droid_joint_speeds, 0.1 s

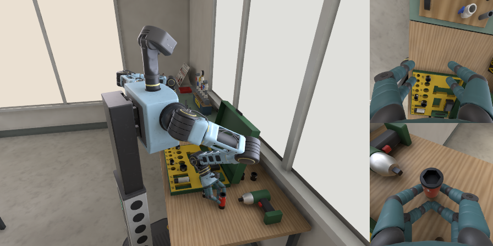R joints 66 26 -130 115 -131 104 98, 257 -247 38, 14 -69 -71, -98 -21 0, 25, tips 19 -20 130, 19 21 131, -19 5 126, -19 -5 126. L joints 80 103 -86 123 88 -83 -169, 334 430 236, 1 0 -100, 99 -17 1, 61, tips 18 39 131, 19 -39 131, -19 -39 131, -19 39 131. Torso joints 778. Base. Camera -221 -790 812, 42 79 -45, 88 -48 -1

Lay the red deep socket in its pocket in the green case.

[0.26, 0.17, 0.13, 0.48, 0.19, 0.27, 0.04, 0.91, -0.001, 0.019, -0.016, 0.000, 0.000, 0.000, 0.000, -0.010, -0.010, 0.000, 0.010, -0.009, 0.00, 0.01, 0.00, 0.00, 0.00, 0.00, -0.01, 0.45, 0.000, 0.000, 0.000, 0.000, 0.000, 0.000, 0.000, 0.000, 0.000, 0.000, 0.000, 0.000, 0.000, 0.000, 0.000, 0.00]
